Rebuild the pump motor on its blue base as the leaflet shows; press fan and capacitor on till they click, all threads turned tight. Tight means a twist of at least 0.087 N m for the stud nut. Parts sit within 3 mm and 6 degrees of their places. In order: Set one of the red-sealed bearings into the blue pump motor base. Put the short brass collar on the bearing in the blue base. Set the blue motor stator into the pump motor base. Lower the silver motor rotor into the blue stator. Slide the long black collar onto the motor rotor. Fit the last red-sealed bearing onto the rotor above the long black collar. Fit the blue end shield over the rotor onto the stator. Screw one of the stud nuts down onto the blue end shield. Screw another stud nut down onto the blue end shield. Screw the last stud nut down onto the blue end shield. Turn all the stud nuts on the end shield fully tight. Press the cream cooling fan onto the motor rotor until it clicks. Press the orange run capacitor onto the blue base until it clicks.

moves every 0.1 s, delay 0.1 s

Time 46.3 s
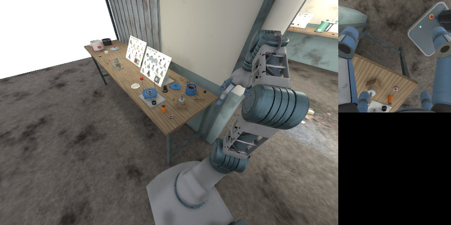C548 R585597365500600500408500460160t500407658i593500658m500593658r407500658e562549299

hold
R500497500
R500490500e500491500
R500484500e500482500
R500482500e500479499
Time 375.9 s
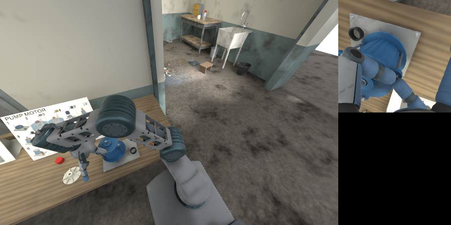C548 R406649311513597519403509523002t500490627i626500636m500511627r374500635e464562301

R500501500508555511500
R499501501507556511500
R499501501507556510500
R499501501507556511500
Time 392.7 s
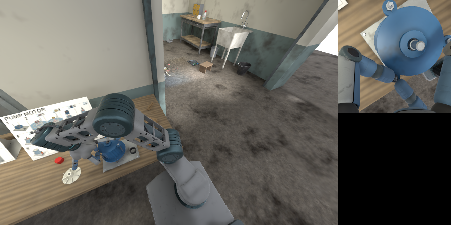C548 R406649311513598518560507420005t500488628i624500638m500512628r376500638e463560300

Rt500501499m500498498
Rt500501498i498500502m500497496r503500503
Rt500501497i497500503m500497496r504500503
Rt500503498i497500503m500496497r505500504
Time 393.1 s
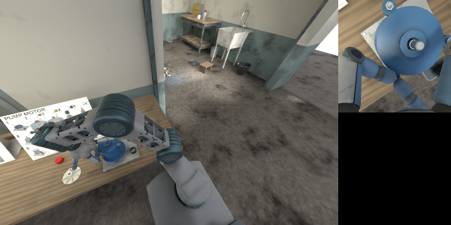C548 R406649311513598518560507420002t500489628i624500638m500510628r376500638e463560300

Ri497500503m500495497r505500504
hold
Ri504500496r493500494
Ri504500496
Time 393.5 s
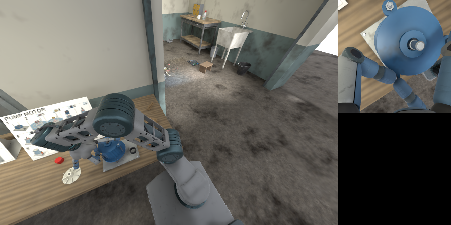C548 R406649311513598518560507420002t500489628i620500642m500510628r382500643e463560300

hold
Ri504500496
Ri503500497
hold
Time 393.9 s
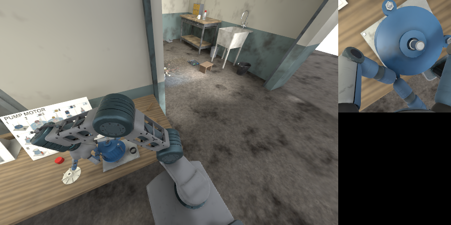C548 R406649311513598518560507420002t500489628i624500638m500510628r374500636e463560300

hold
hold
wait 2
R500500501503522504500
R500500501506545508500e500503503
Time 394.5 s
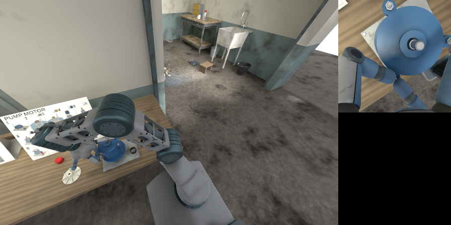C548 R406649311513598518557508418002t500489628i626500636m500510628r374500636e463560300

R500501501508555510500
R500501501508556511500
R500501501507556511500
R500501501507556510500
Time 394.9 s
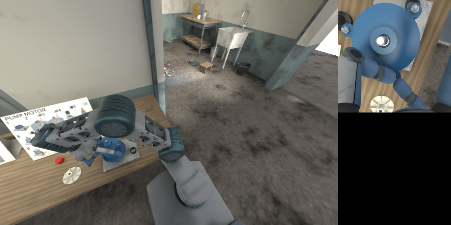C548 R406650311513597519481521404002t500489628i626500636m500510628r374500636e463561301

R500501501507556510500
R500501501507556510500
R500501500508555511500
R500501500508555510500e501504501
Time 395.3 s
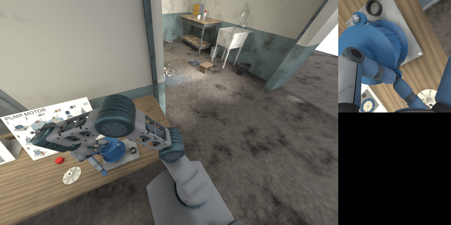C548 R406649311513597518415520451002t500489628i626500636m500510628r374500636e463561301

R500501500507555510500
R500501500507555511500
R500501500507556511500
R500501500507556510500
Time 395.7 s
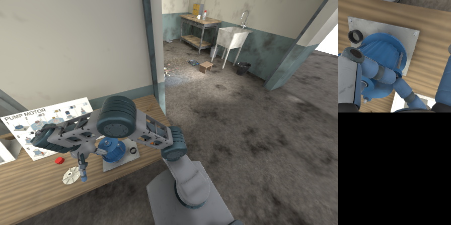C548 R406650311513597519405507530002t500489628i626500636m500510628r374500636e464562301

R500501500507555510500
R500501500508555510500
R499500500508555511500e502508501
R499500501507555511500
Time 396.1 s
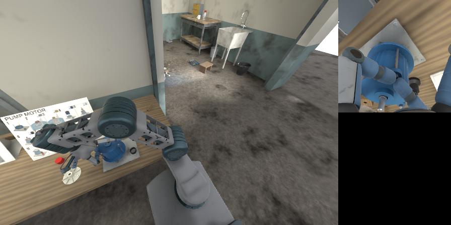C548 R406650311513597519456489589002t500490627i626500636m500510628r374500636e464563302

R500501501507555511500m500495495
R500501501507556510500
R500501501507556510500
R501501501508555511500
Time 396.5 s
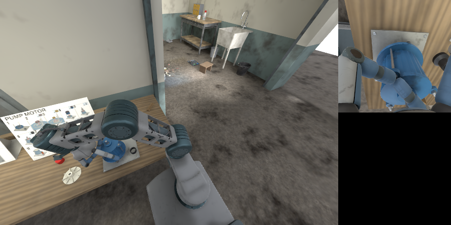C548 R405650311513597518536478591002t500490628i626500636m500510628r374500636e464567302

R501501500508555511500
R501501500508555510500
R500501500507555510500
R500501500507556510500
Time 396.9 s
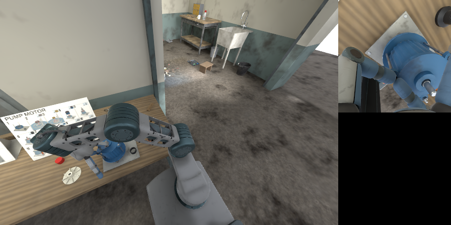C548 R406650311513597518592481533002t500489628i626500636m500510627r374500636e464570302

R500501500508556511500
R500501500508555510500
R499501500508555510500m500495497
R499501500507552509500e479527488
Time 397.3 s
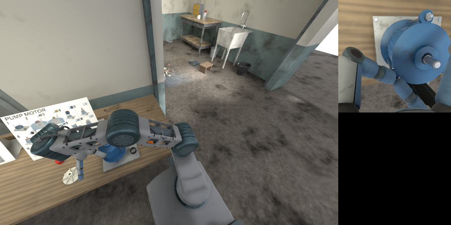C548 R406650311513597518589497454002t500489628i626500636m500510627r374500636e464576301

R499501500505533506500
R499502500
hold
hold
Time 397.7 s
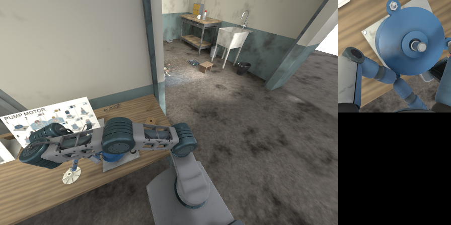C548 R406649311513598518564506423002t500490628i626500636m500510628r374500636e459582298

R500501501500500500500t500501499m500497498
Rt500500501m500500501
Rt500498500m500502500
Rt500495500m500505500
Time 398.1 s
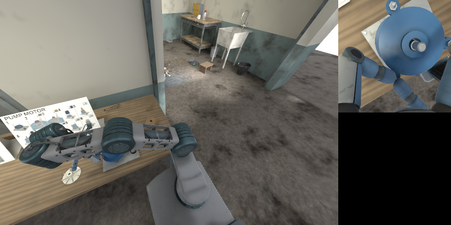C548 R406649311513598518564506423002t500489628i626500636m500511628r374500636e459582298

hold
R500500500
Ri499500501r501500501
Ri498500502
R500499500498489498500
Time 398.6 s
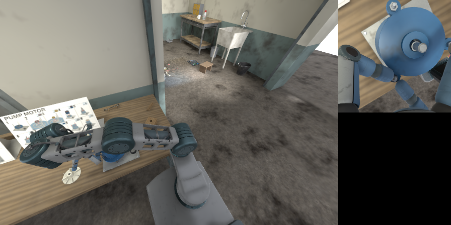C548 R406649311513597518564506423011t500485628i626500636m500515628r374500636e459582298

R500499500496469495500r501500501
R500498500494454493500i499500501e511494504
R500497500493449493500
R500498500493449493500
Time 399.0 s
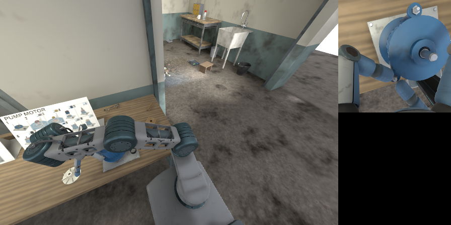C548 R406649311512598518588498453012t500485628i625500637m500515628r375500637e461580299

R501499500492449492500
R500498500492450491500
R500499500493450491500
R500499500494449492500
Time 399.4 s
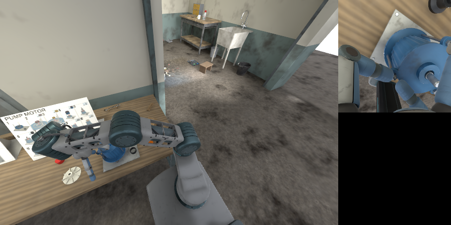C548 R406649311511598516595485526012t500485628i624500638m500515628r376500638e465577302

R500499501494449493500
R500499500494449492500
R500500500494450492500
R500500500494450492500
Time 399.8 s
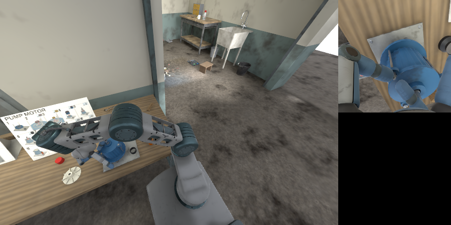C548 R406649311511598516550481585012t500485628i624500638m500515628r376500638e466571303

R500499501494449492500
R500500500494449492500
R500500500494449492500
R500500500494450492500
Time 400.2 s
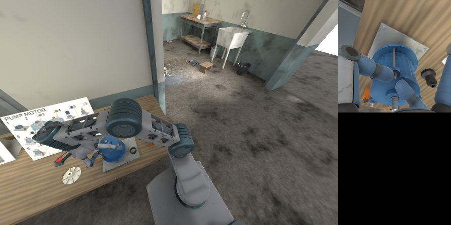C548 R406649311511598516477487596012t500485628i624500638m500515628r376500638e467566304

R500500500494449492500
R500501500496449493500
R500501500497449495500
R500501500499449498500
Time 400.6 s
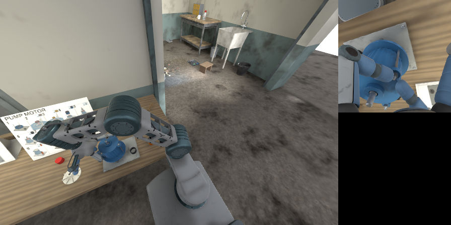C548 R406649311510598516416500555012t500485628i624500638m500515628r376500638e467564304

R500502500500448501500
R500501500501459502500
R501500500501479501500
R500500500
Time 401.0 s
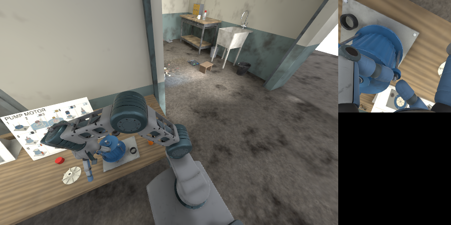C548 R405650311498598519401500488012t500485628i624500638m500515628r376500638e472560304

hold
hold
hold
R501500499
hold
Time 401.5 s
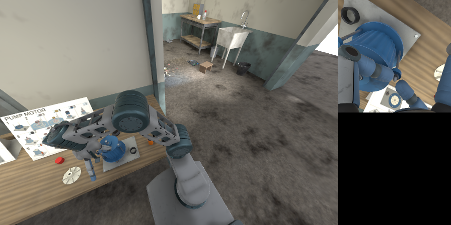C548 R405650311497598519401500483012t500485628i624500638m500515628r376500638e473560304

hold
hold
Rt500505500m500495500
hold
Rt500505500m500495500
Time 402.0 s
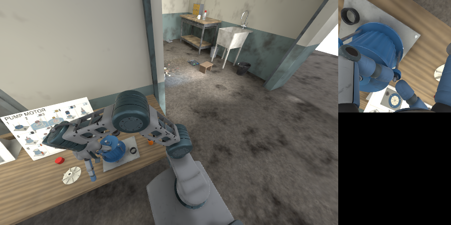C548 R405650311497598519401500483010t500485628i624500638m500515628r376500638e473560304

Rt500506500
Rt500501499m500499499
R500500500t500503496i497500503m500494494r503500503
Rt500506492i493500506m500488488r507500506
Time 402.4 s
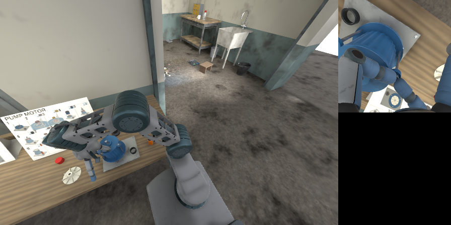C548 R405650311497598519401500483002t500491629i624500638m500512629r376500638e473560304

Rt500508491m500485485
Ri493500505r507500506
Rt500509491i493500505r507500505
Rt500509492i508500493r494500494
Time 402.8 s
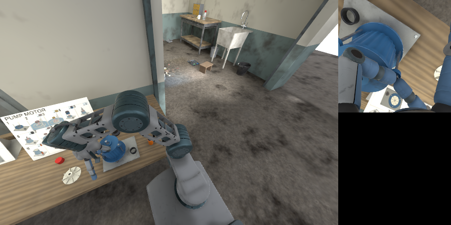C548 R405650311497598519401500483002t500490628i617500644m500511628r382500643e473560304

Rr495500495
Rr491500493
Ri505500495r494500494
hold
